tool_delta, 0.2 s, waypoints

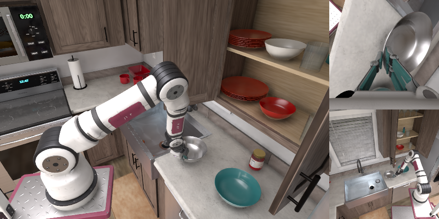R 91 814 766, 22 90 37, 47 -43 77, 7. Camera 912, 0 55 84, 100 1 0

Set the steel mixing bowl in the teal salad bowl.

R486518453501496509493
